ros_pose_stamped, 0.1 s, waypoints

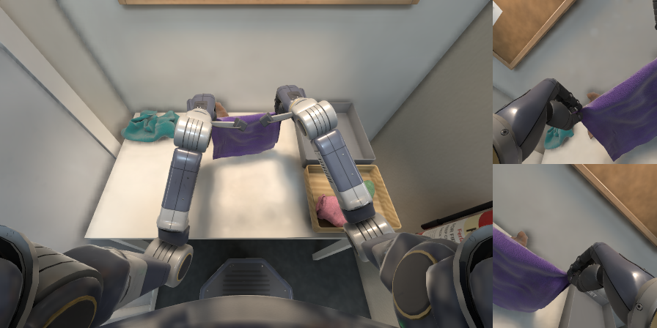R 598 -108 1048, 42 7 -91, 90 14 42, 0, tips 15 38 124, 22 45 124, 4 50 126, -13 47 122, -28 49 109. L 567 109 1046, 42 3 -91, -90 -7 -42, 2, tips 15 -33 124, 22 -50 126, 3 -49 126, -13 -47 122, -28 -49 109. Base. Head 0 58. Camera 102 -1 1508, 53 0 -85, 0 -100 0
right_pose: {position: {x: 0.5975, y: -0.1079, z: 1.0484}, orientation: {x: 0.633, y: 0.743, z: 0.164, w: 0.140}}
right_gripper: {position: 0.0000}
right_thumb: {thumb_x: 0.0150, thumb_y: 0.0384, thumb_z: 0.1238}
right_index: {index_x: 0.0217, index_y: 0.0454, index_z: 0.1236}
right_middle: {middle_x: 0.0036, middle_y: 0.0502, middle_z: 0.1256}
right_ring: {ring_x: -0.0128, ring_y: 0.0472, ring_z: 0.1219}
right_little: {little_x: -0.0278, little_y: 0.0490, little_z: 0.1091}
left_pose: {position: {x: 0.5666, y: 0.1090, z: 1.0461}, orientation: {x: -0.716, y: 0.664, z: -0.148, w: 0.158}}
left_gripper: {position: 0.0018}
left_thumb: {thumb_x: 0.0151, thumb_y: -0.0329, thumb_z: 0.1244}
left_index: {index_x: 0.0217, index_y: -0.0504, index_z: 0.1257}
left_middle: {middle_x: 0.0035, middle_y: -0.0490, middle_z: 0.1261}
left_ring: {ring_x: -0.0125, ring_y: -0.0473, ring_z: 0.1216}
left_little: {little_x: -0.0279, little_y: -0.0486, little_z: 0.1093}
base: {forward: 0.0000, left: 0.0000, turn_left: 0.000}
head: {pan: -0.001, tilt: 1.012}

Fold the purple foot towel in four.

right_pose: {position: {x: 0.6152, y: -0.1009, z: 1.0442}, orientation: {x: 0.619, y: 0.756, z: 0.166, w: 0.136}}
right_thumb: {thumb_x: 0.0165, thumb_y: 0.0527, thumb_z: 0.1181}
right_index: {index_x: 0.0204, index_y: 0.0402, index_z: 0.1212}
right_middle: {middle_x: 0.0044, middle_y: 0.0441, middle_z: 0.1225}
left_pose: {position: {x: 0.5743, y: 0.1142, z: 1.0416}, orientation: {x: -0.728, y: 0.651, z: -0.144, w: 0.160}}
left_gripper: {position: 0.0008}
left_thumb: {thumb_x: 0.0171, thumb_y: -0.0524, thumb_z: 0.1179}
left_index: {index_x: 0.0201, index_y: -0.0404, index_z: 0.1216}
left_middle: {middle_x: 0.0043, middle_y: -0.0425, middle_z: 0.1226}
base: {forward: 0.0002, left: 0.0002, turn_left: 0.000}
head: {pan: 0.002, tilt: 1.010}
